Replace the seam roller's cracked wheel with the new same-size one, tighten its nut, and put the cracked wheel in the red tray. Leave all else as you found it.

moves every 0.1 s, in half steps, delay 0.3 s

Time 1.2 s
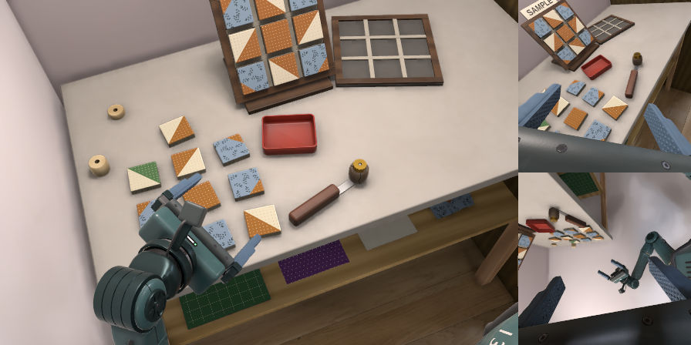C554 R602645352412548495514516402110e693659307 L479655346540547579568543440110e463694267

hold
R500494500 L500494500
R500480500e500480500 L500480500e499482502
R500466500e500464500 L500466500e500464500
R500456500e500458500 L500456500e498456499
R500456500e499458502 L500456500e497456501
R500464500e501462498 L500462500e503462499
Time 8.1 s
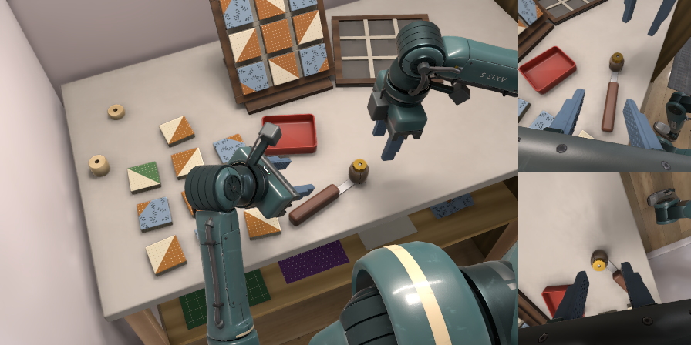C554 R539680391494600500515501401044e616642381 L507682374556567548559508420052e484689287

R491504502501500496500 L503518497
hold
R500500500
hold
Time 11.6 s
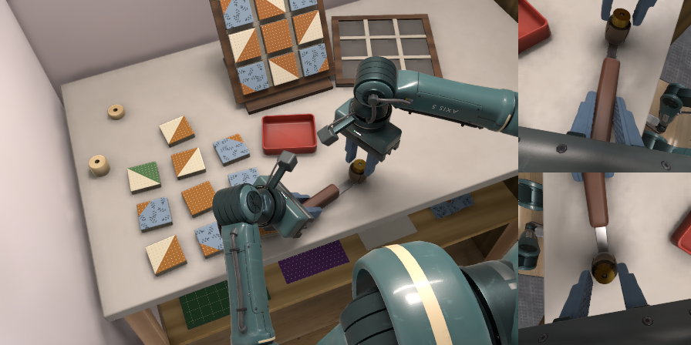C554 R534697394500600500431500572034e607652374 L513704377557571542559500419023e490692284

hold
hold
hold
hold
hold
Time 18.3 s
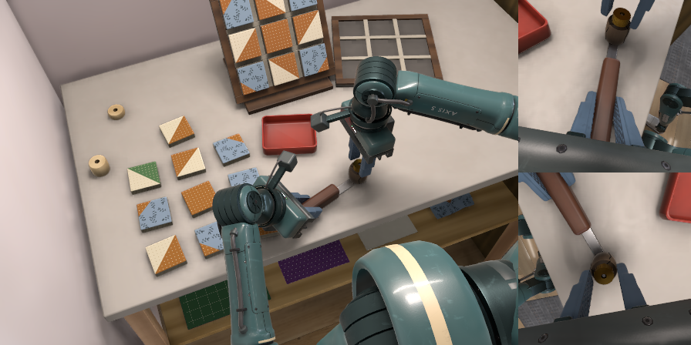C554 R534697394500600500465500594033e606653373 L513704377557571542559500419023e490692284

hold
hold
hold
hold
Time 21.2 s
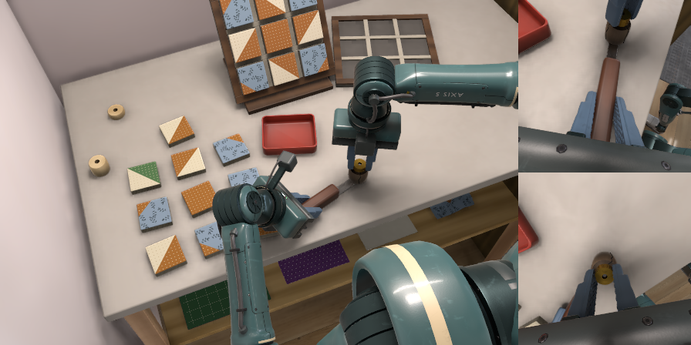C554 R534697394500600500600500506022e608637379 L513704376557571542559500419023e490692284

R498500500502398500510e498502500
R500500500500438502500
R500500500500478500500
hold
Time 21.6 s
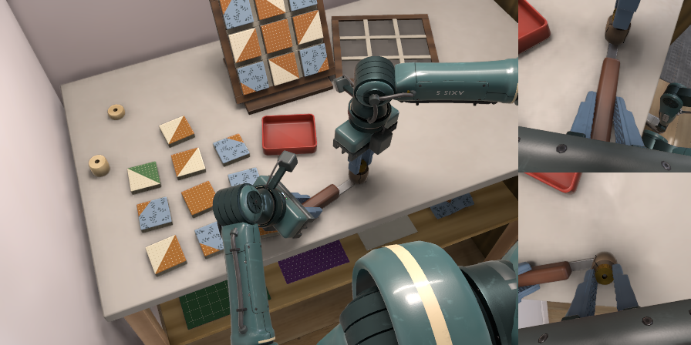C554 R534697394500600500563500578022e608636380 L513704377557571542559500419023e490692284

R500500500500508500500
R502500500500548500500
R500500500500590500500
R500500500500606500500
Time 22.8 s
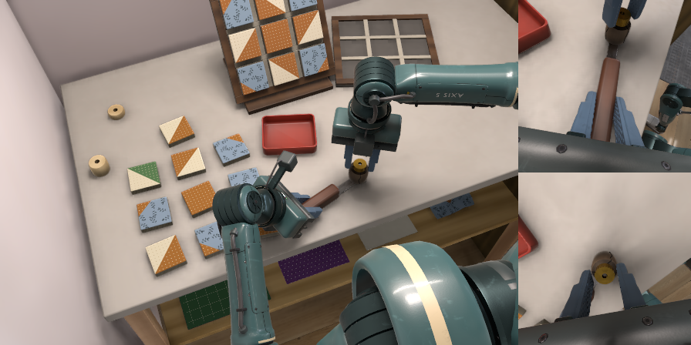C554 R534697394500600500595500469032e608638379 L513704377557571542559500419023e490692284

R500500500500610498500
R500500500500608500500
R500500500500608500500
R500500500500608500500
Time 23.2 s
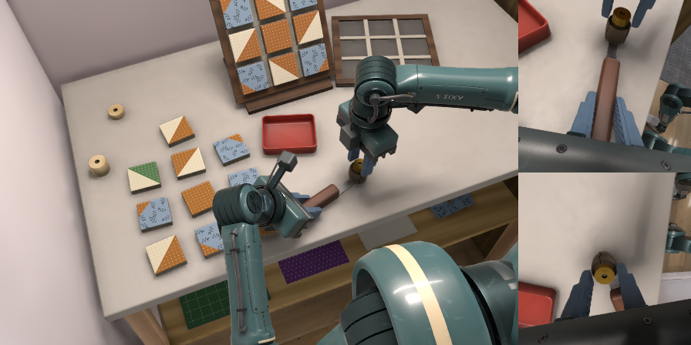C554 R534697394500600500540500408032e608641379 L513704377557571542559500419023e490692284

R500500500500610500500
R500500500498610500500
R500500500498608500500e495518493
R500500502500608500500
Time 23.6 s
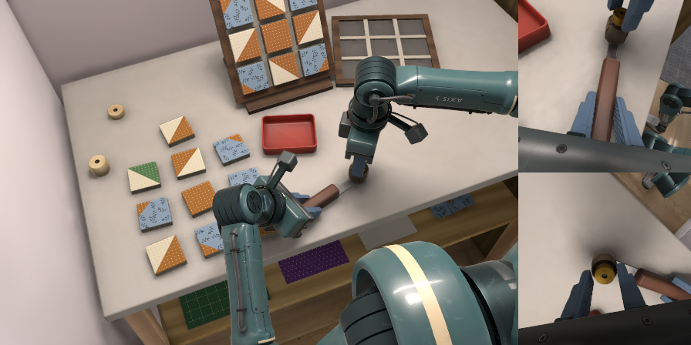C554 R534697394500600500450500414032e608643378 L513704377557571542559500419023e490692284

R500502500500610500500
R500500500500610500500
R500500500500610500500
R500500500498608500500
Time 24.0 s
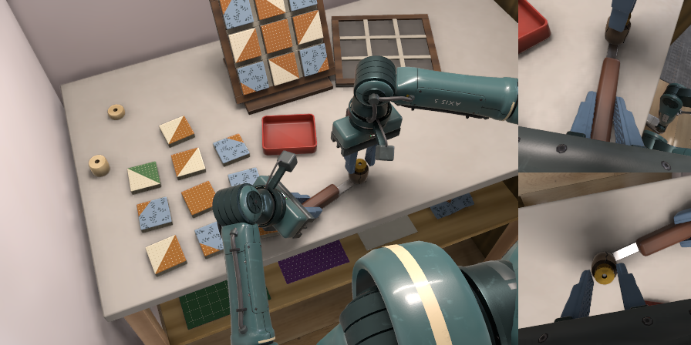C554 R534697394500600500405500469032e608646377 L513704377557571542559500419023e490692284

R500500500498608500500
R500500500500610500500
R500500500500602500500e492520488
R500500500498562500500
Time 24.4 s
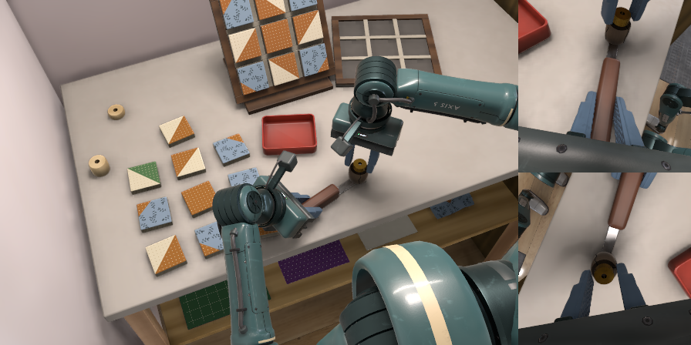C554 R534697394500600500419500559032e607650375 L513704377557571542559500419023e490692284

R500500500500520500500
hold
R502500500500500500468
R500500500
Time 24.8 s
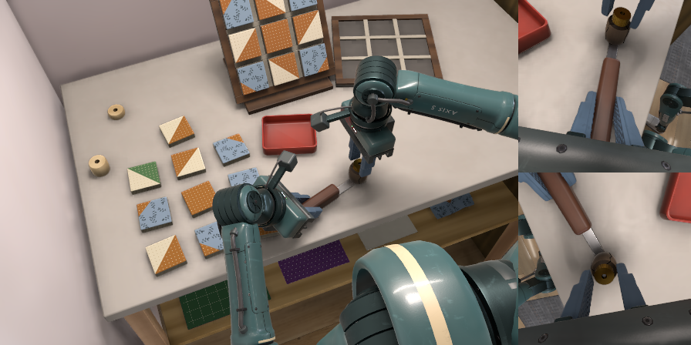C554 R534697394500600500465500594032e606653373 L513704377557571542559500419023e490692284

hold
hold
hold
hold
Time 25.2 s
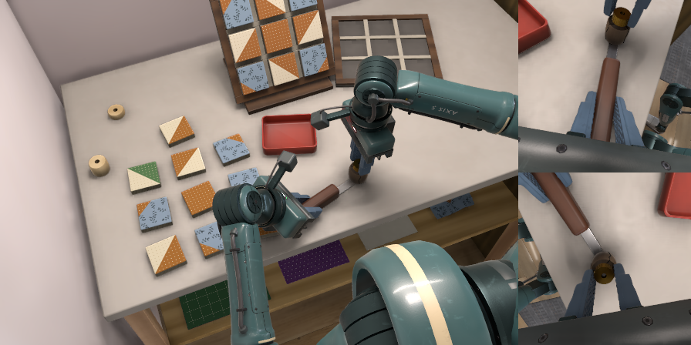C554 R534697394500600500467500594022e606653373 L513704377557571542559500419023e490692284

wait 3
R498500500
hold
hold
R498500500500454500500
R498500500500406500500
R500500500500392500500
R500500498502390500500
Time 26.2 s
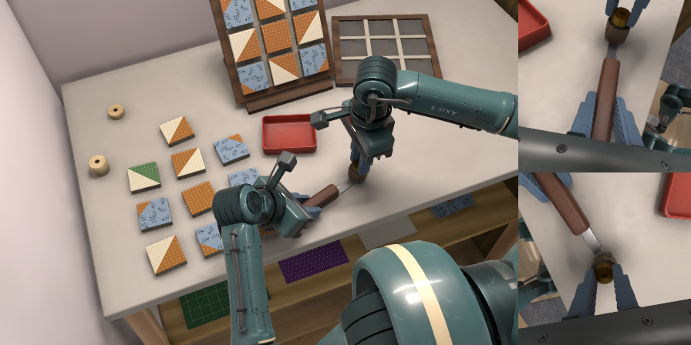C554 R534697394500600500462500593022e606653373 L512704377557571542559500420023e490692284

R498500498502390500500
R498500500500390500500
R498500500500392500500
R498500500502392500500e503494503
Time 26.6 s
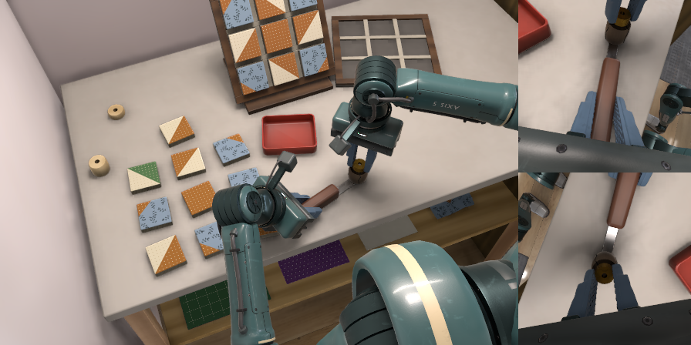C554 R534697394500600500403500525022e607648376 L512704376557571542559500419023e490692284

R500500500502390500500
R500500500500390500500
R500500500500390500500
R500500500500392500500
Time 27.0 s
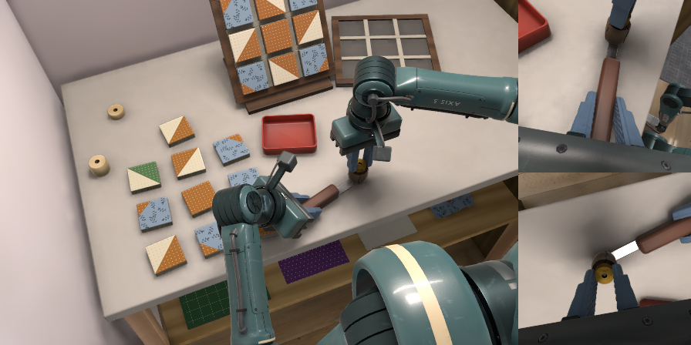C554 R534697394500600500411500454022e607645377 L512704376557571542559500419023e490692284

R500500500500392502500
R498500500500390502500
R500500500502390500500
R498502500502390500500
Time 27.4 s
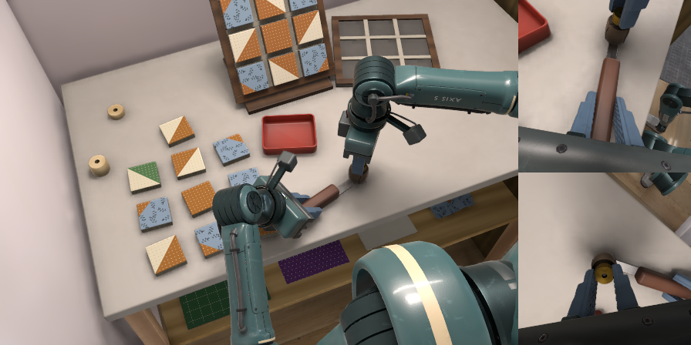C554 R534697394500600500485500401022e608642378 L513704377557571542559500419023e490692284

R500502500500390500500
R500502500500392500500
R498502500500392502500e502498500
R498502500500390502500
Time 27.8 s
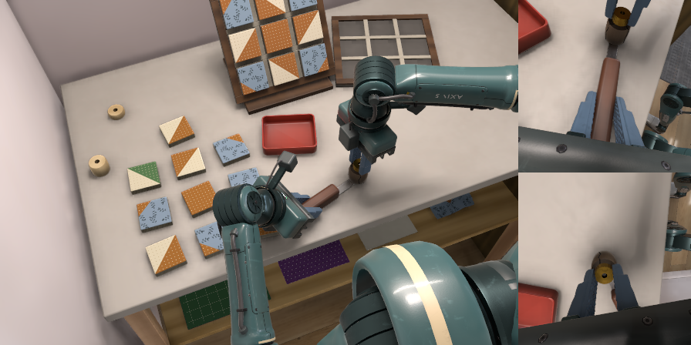C554 R534697394500600500555500417022e608639379 L513704377557571542559500419023e490692284

R498502500502390502500
R498502500502390502500
R498502500500390502500
R498502500500392502500
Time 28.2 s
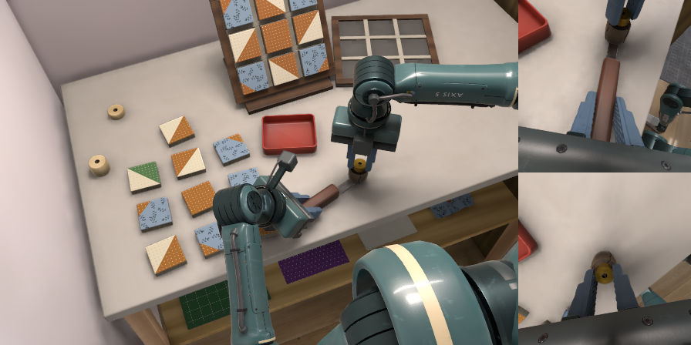C554 R534697394500600500599499485022e608638379 L513704377557571542559500419023e490692284

R498502500500392502500
R498502500500398502510
R498502500500436502500
hold
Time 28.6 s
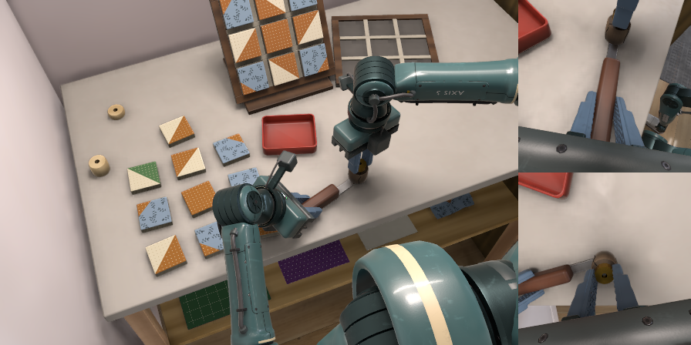C554 R534697394500600500577500563022e608636380 L513704377557571542559500419023e490692284

hold
R500498500500508500500
R500500500500546500500
R500500500500588500500e500512498
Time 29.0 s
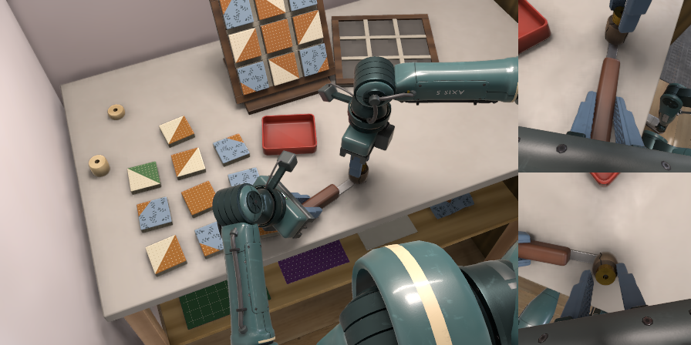C554 R534697394500600500548500588032e608635380 L513704377557571542559500419023e490692284

R500500500498606500500
R500500500498608500500
R500500500500608500500
R500500500500610500500
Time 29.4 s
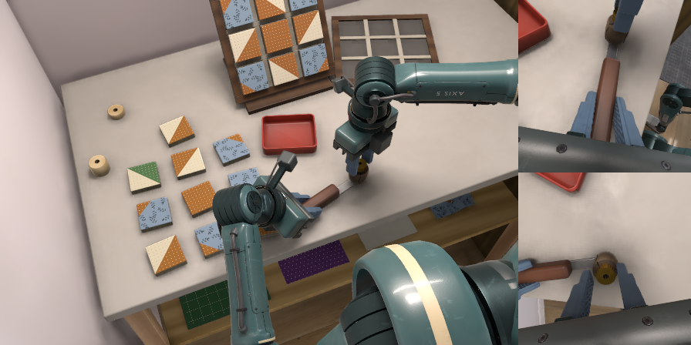C554 R534697394500600500587500549032e608637379 L513704377557571542559500419023e490692284

R500500500500610500500
R500500500500610500500
R500500498498610500500
R500500500498610500500e501514496
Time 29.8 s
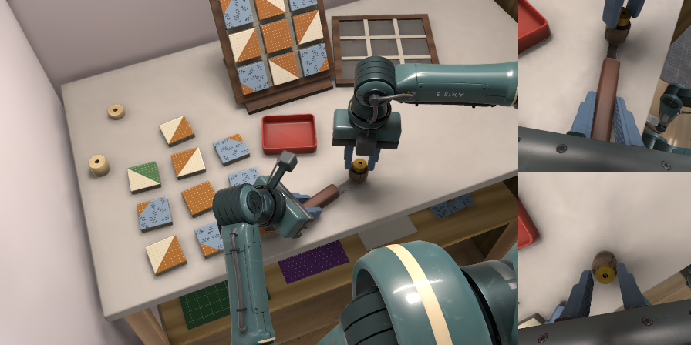C554 R534697394500600500598500479032e608637379 L513704377557571542559500419023e490692284

R500500500500608500500
R500500500500608500500
R500500500500610500500
R500500500498610500500
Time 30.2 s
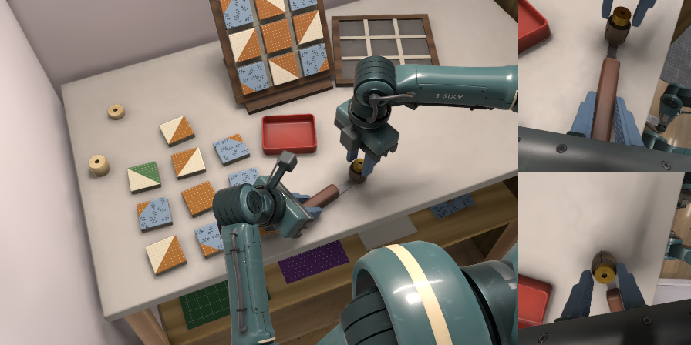C554 R534697393500600500540500408032e608640379 L513704377557571542559500419023e490692284

R500500500498608500500
R500500502500608500500
R500500500500610500500e497516495
R500500500500610500500
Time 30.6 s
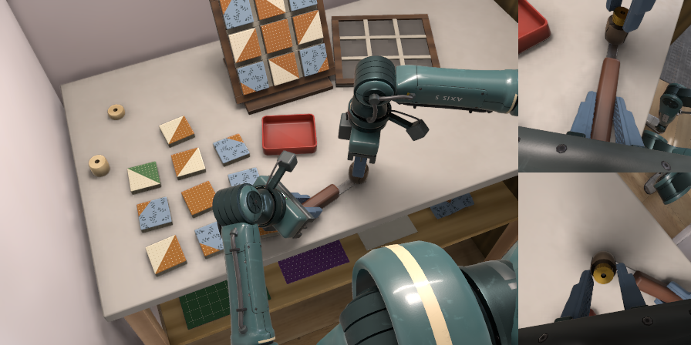C554 R534697394500600500459499409032e608642378 L513704377557571542559500419023e490692284

R500500500500608500500
R500500500498608500500
R500500500498610500500
R500500500500610500500e496520491
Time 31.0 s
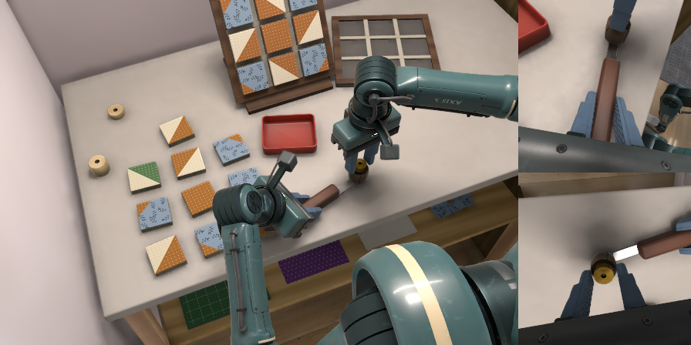C554 R534697394500600500405500469032e608645377 L513704377557571542559500419023e490692284

R500500500500610500500
R500500500498610500500
R502500500498608500500
R500500500500600500500
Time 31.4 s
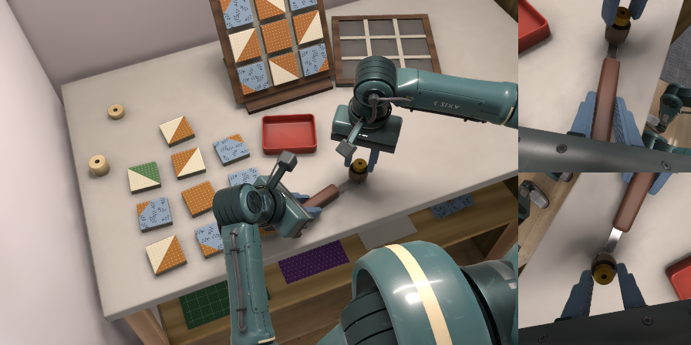C554 R534697393499600500409499541032e607648376 L513704377557571542559500419023e490692284

R500500500500562500500
R500500500500522500500
hold
R500500500500500500468
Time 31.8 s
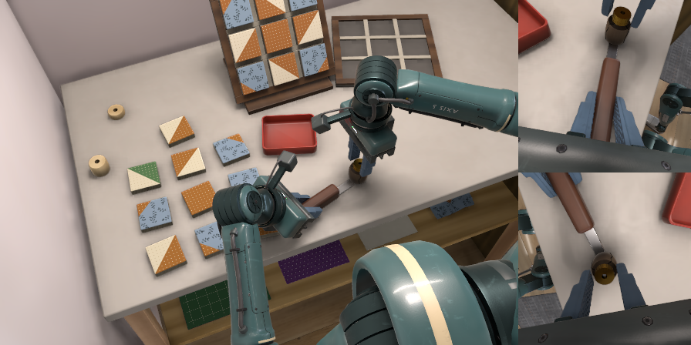C554 R534697393499600500465500594032e606652374 L513704377557571542559500419023e490692284

hold
hold
hold
hold
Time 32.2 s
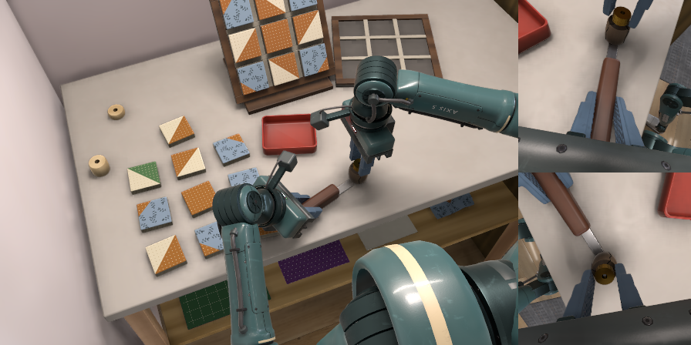C554 R534697393499600500467500594024e606652374 L513704377557571542559500419023e490692284

hold
R500500500500454500500
R500500500500406498500
R500500500500392498500
R500500500500392500500
R500500500502390500500e503492505
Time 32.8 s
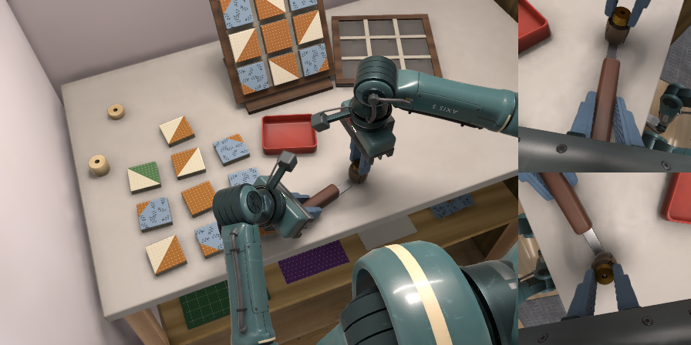C554 R534697393500600500445500583023e607650375 L513704377557571542559500419023e490692284

R500500500502390500500
R498500500500390500500
R498500500500392500500
R498500500502392500500
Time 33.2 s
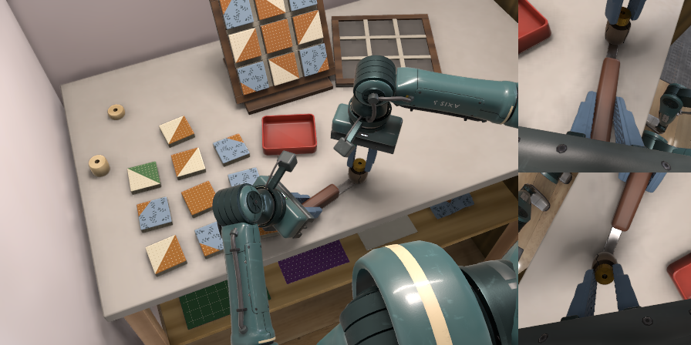C554 R534697393500600500403500525023e607648376 L513704377557571542559500419023e490692284

R500500500502390502500
R500500500502390502500
R498502500500390500500
R498502500500390500500
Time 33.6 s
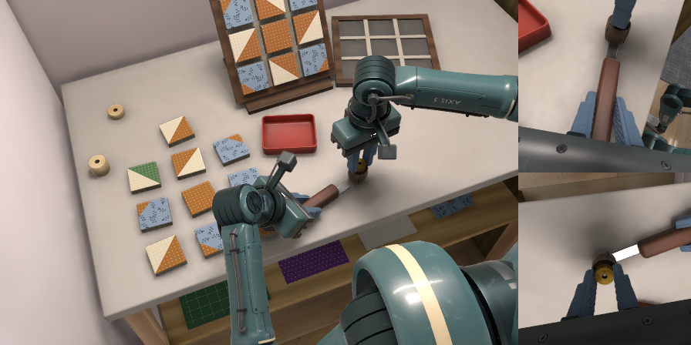C554 R534697394500600500416500445023e607644377 L512704377557571542559500420023e490692284

R498502500500390502500
R498502498500390502500 L502500500
R498502498502392502500e502498502
R498502498500392502500
